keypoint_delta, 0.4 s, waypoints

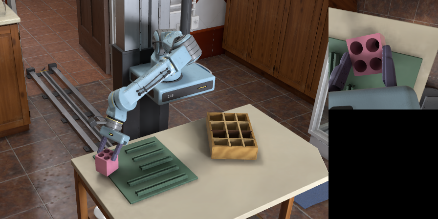R -189 947 1325, -36 80 -48, -81 0 59, 53. Base. Camera 1029, 2 50 86, 100 -3 0

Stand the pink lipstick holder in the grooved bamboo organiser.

R531437520499500504511501488 B500500500
